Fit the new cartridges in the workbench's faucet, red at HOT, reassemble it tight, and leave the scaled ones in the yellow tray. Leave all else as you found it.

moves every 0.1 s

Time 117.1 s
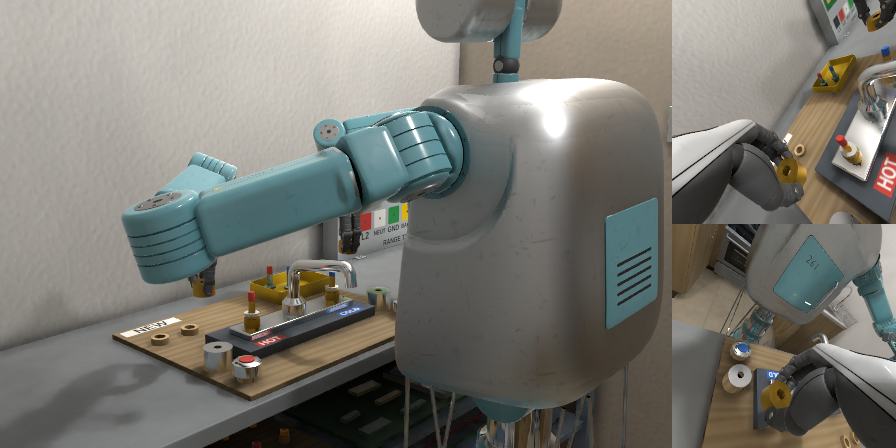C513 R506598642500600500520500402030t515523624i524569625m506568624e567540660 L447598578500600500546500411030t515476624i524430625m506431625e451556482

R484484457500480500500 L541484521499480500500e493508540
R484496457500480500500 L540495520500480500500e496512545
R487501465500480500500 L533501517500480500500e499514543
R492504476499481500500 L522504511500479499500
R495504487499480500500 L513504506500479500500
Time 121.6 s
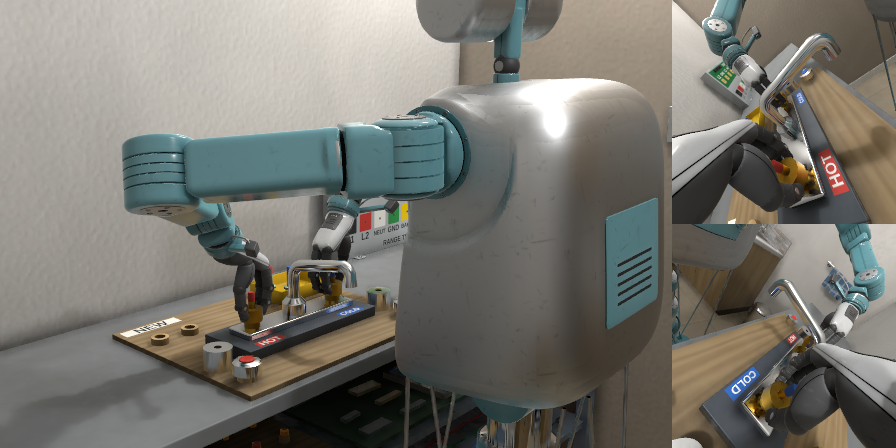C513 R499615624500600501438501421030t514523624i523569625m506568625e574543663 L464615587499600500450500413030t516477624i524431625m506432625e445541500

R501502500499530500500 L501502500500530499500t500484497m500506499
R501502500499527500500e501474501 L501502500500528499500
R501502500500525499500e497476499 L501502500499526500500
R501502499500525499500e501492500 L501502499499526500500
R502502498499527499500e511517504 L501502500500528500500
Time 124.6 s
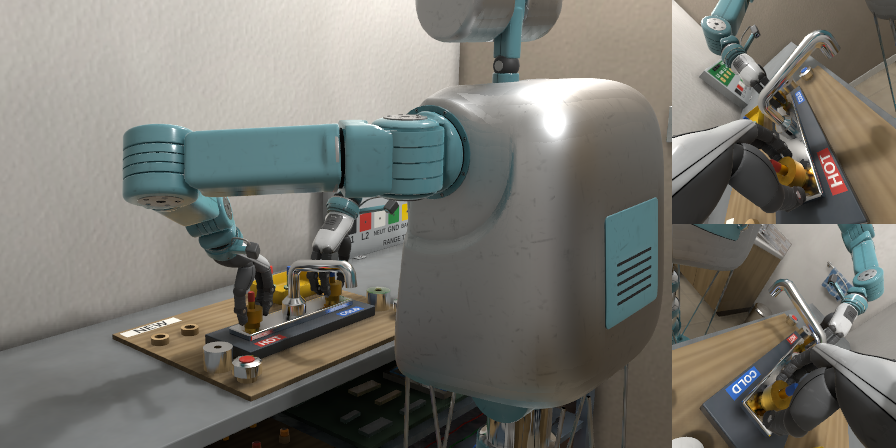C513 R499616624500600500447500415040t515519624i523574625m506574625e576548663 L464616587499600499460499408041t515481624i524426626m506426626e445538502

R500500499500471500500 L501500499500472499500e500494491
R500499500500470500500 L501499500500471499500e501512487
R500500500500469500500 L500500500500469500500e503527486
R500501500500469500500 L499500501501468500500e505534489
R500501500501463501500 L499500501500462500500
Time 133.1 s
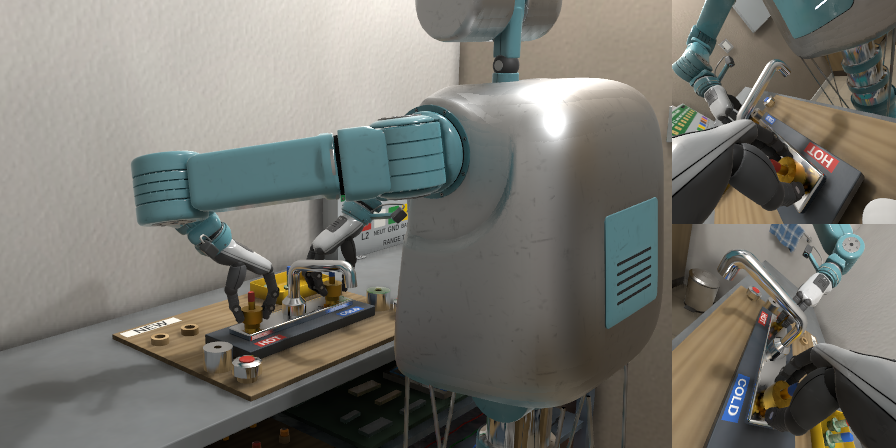C513 R499616624500600500406500465031t514524624i524569625m507570625e582548665 L464616587500600500412500453030t517476624i524431625m506430625e446547509

R500500500500541500500t502513497 L501500500500540500500e505503537
R499500500500544500500t502514497i499494499m500493498 L501500501500543500500
R499500501500549500500 L501501501500549501500
R499500501500555500500 L501501500500555501500e516500549
R499500501501558500500 L501500500500557501500
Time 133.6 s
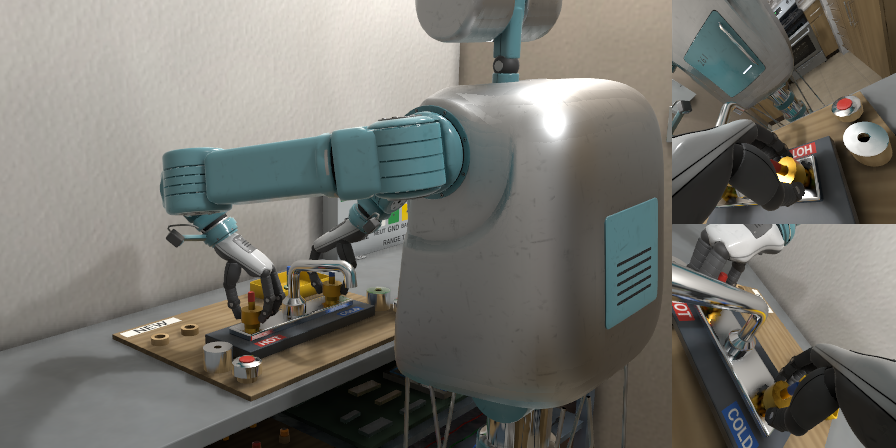C513 R499616624500600499413501549031t514523624i524568625m507570625e578560661 L464616587500600501407500537030t517476624i524431625m506431625e452548531

R499500501501557500500t502509498i499496499m499496498e460522473 L501500500499556501500t499491498i499504499m500504499
R500500500501552500500t500503500i500499500m500499500 L501501500499552501500t500498500i500501500m500501500
R500500500501537499500t501500500i500501500m500501500 L500501500499538501500t500501500i500499500m500499500
R500500500501503499500t500499500i500502500m500502500 L500500500500503501500i500498500m500498500e501497503
R500500500501470499500t501499500i500503500m500502500 L500500500500470501500t499501500i500498500m500497500e492500486
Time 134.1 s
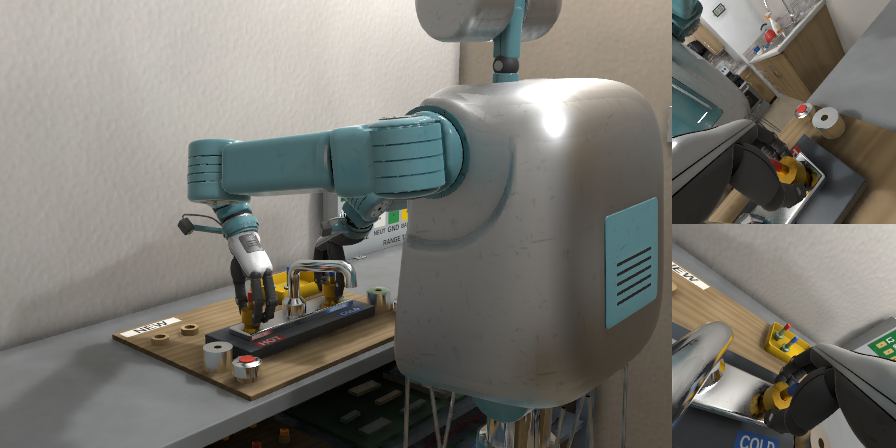C513 R498616624500600500447500585035t514521624i524570625m507571625e565568651 L464616587500600500436500577034t517479624i524429625m506429625e458547543

R501500500500451500500t500498500i500503500m500503500 L500500500500451500500t499502500i500497500m500497500
R501501500500444499500e538476528 L500501500500445500500t500502500e482504462
R501501500500442499500 L499500499500443500500t500502500
R501500500499444500500t500499500i500502500 L499499499500445500500t500501500
R500500500499450500500e515470513 L500500499500450499500t499500500i500499500m500499500e487498454
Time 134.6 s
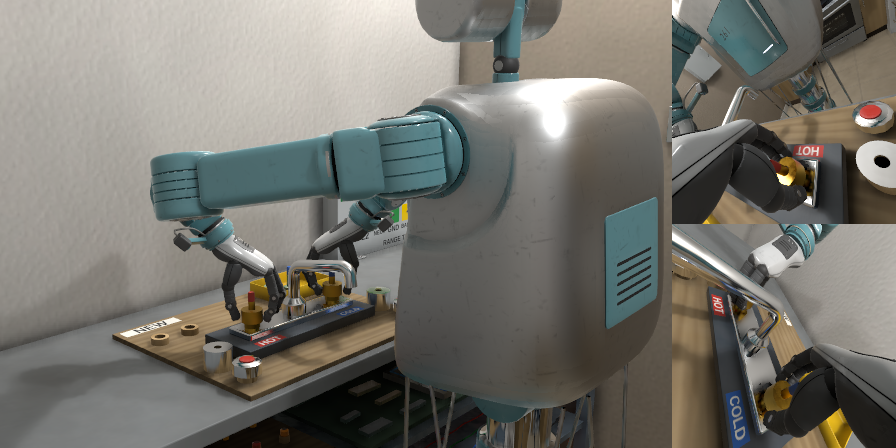C513 R499617624501600500400501503040t514519624i524573625m507574625e582556663 L464616587500600500401499489039t517481624i524426625m506427625e449549524

R500499500499456500500t501500500 L500500500500456499500t499500500
R500499501499460500500t501500500 L499500500501460500500
R499499502499463501500 L500500500501464500500t499500500
R499499502499466501500 L501500499500466500500e497489474
R499500501500467500500 L500500500500467500500
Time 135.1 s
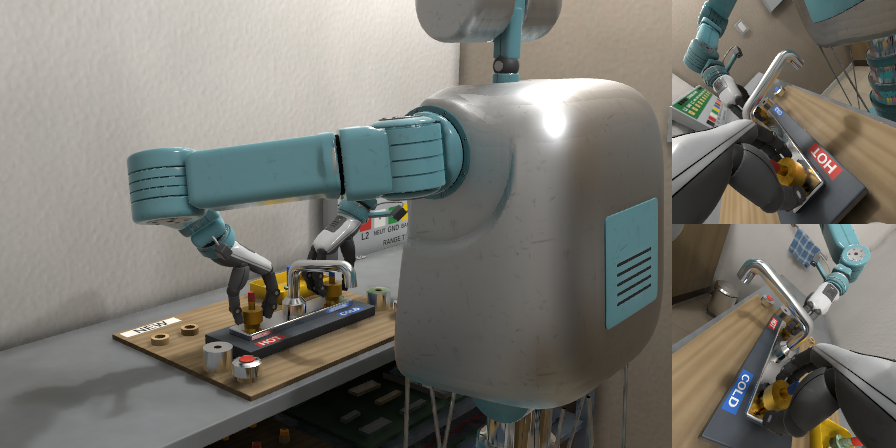C513 R499616624500600500421500439040t515519624i524574625m507574625e581545665 L464616587499600499430499428040t515481624i524426626m506426625e446545506

R499500499500468500500e490519493 L499500500500468500500e498483484
R500500499500469500500 L500500500500470500500
R501500499499470500500 L500499500500471500500
R500500500500470500500 L501500500500471499500e500492492
R499500500500470501500 L501500500500470499500e501509488
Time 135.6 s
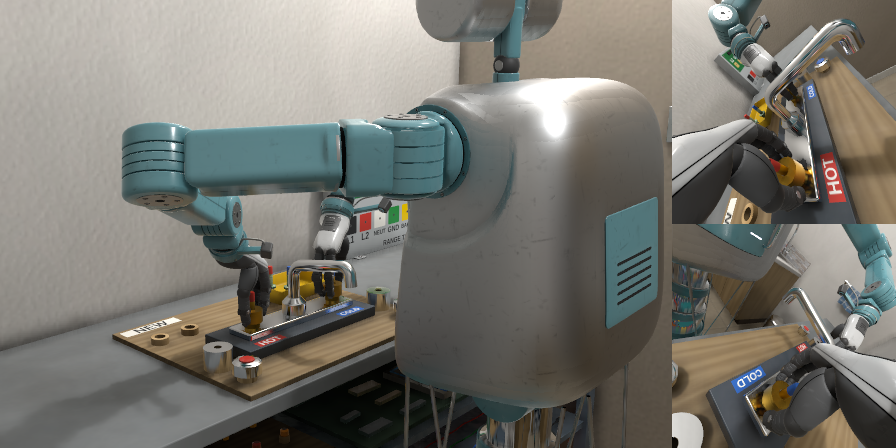C513 R499616624500600500465500406040t515519624i524574625m507574625e573553661 L464616587500600499477499403040t515481624i524426626m506426625e445538500

R500500500500469500500 L501500500500469500500e503525487
R500500500500468500500 L499500500501467500500e505532488
R500500500501463500500 L499500500501462501500
R500501500501455500500 L499500500500454501500
R499500500500448500500t500505500i500496500m500496500 L499499502500447500500t500495500i500505500m501504500
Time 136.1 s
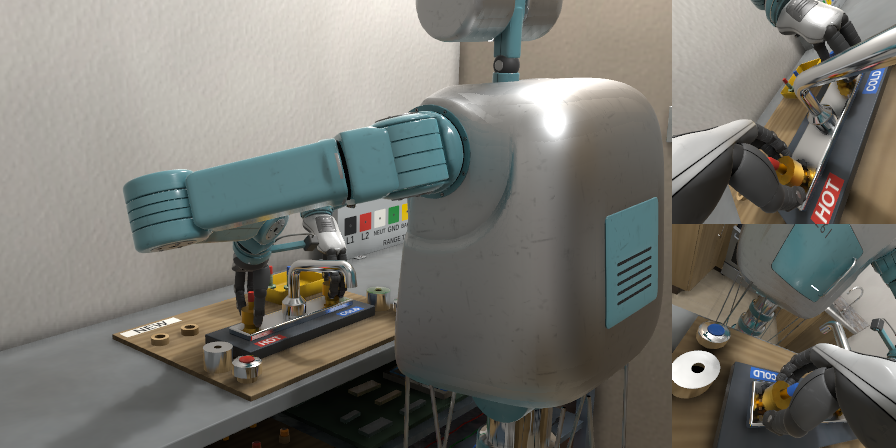C513 R499616624500600500534500406040t515519624i524574625m507574625e557554652 L464616586500600499546499411040t515481624i524426626m506426625e447552497

R499500500500444500500e459493463 L499499502501444500500
R500500500501445500500i500496500m500496500 L500500501501445501500t500495500i500505500m500504500
R500499500501449500500t500499500i500496500m500496500 L500500500500449501500t500501500i500501500m500505500
R500500501501461500500t500502500i499499500m500499500 L501500500499461501500t501494499i500503499m500501499
R500500501501480500500t500509498i499497499m500498499 L501500500499480501500t502488497i499505498m500504498
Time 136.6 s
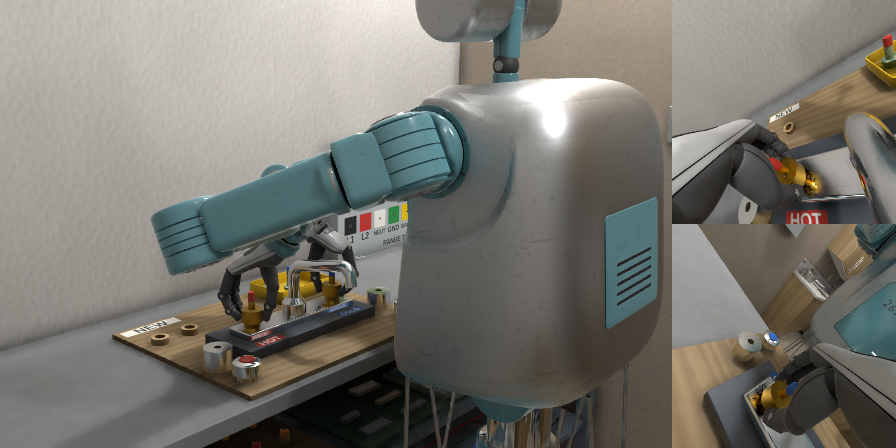C513 R499616624500600499593499463034t515522624i524570625m507570625e541551636 L464616587500600501597500476032t515477624i524430625m507429625e452564516

Rt501516497i499495499m500495498 Lt502483496i499507498m499506497
Rt501516497i499493499m500494498 Lt502486497
Ri499493499m500493498 Lt502486497i499508499m500507498
R500500500500509500500t500515496i499492498 L500500500499508500500
R500500500500526501500e509500513 L500500500500526499500e491486479
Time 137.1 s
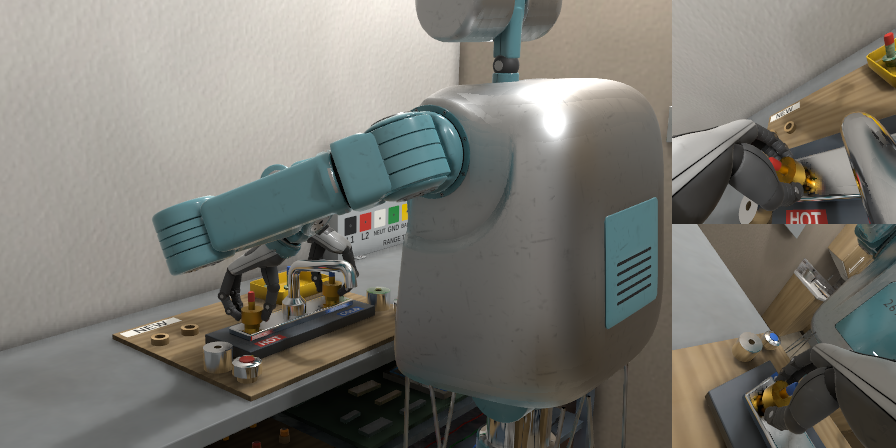C513 R499616624500600500590500456031t515524624i524569625m507570625e541551636 L464616587500600500595500469030t515476624i524431625m506430625e452564517

R500501500500541501500m499492498 L500500500500542499500
R500501500500551500500t501510498i500496499m499494499 L500500500500551500500
R500500500500555500500t501511498i499495499e536506535 L500501500500555500500e493477459
R500500500500556500500m500494498 L501501500500556499500
R500500500499552500500t501514497i499494499m500493498 L501501500500552499500e496474480
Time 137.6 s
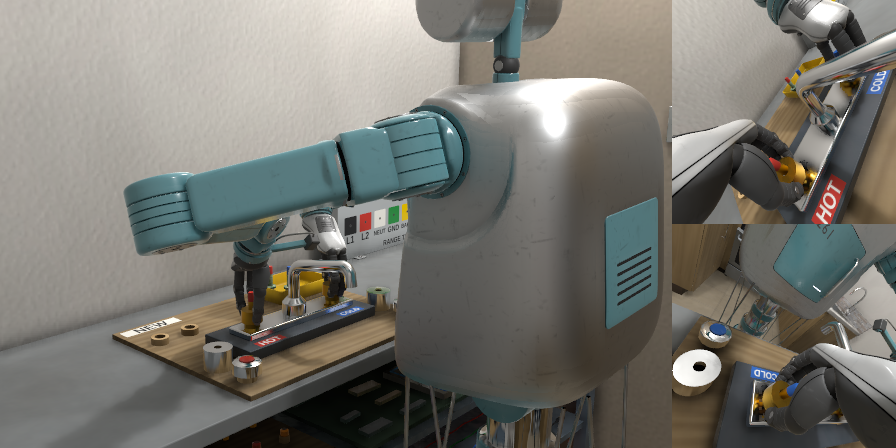C513 R499616624500600501517501401031t515523624i524569625m506570625e557554651 L464616586500600499531499405030t516476624i524431625m506430624e447553497

R500500500499544500500t502516496m500492497 L501501500501544499500
R499500500499537500500t502514497m500493498e531498518 L501501500501537499500e496477502
R499500500500534500500t501511498i499496499m500495498 L501501500500534500500
R500500500500533500500 L500500500500533500500
R500500500500532500500e522491512 L500500500500533500500
